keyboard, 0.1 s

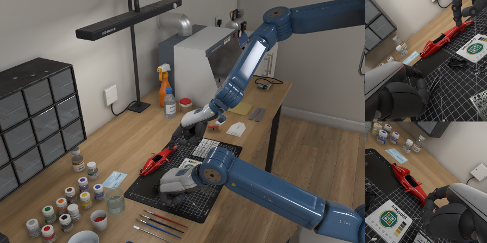R 37 766 1078, -1 100 0, -96 -1 27, 0, tips 46 111 134, 41 157 172, 8 57 91, -14 53 84, -31 53 77. L -19 807 804, -5 100 3, 86 6 -51, 0, tips 42 -112 134, 34 -176 163, 8 -50 103, -13 -47 95, -28 -47 89. Camera 1568, -1 51 86, 100 1 0

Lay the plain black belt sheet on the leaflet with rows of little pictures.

L> index 1 3 2
